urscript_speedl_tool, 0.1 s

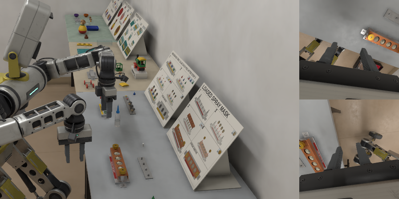R -208 742 1094, 0 100 0, -94 0 -33, 36. L -128 693 1377, 0 100 0, 40 0 -92, 60. Base. Camera 864, 3 41 91, 100 -7 0

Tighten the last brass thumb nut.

halt
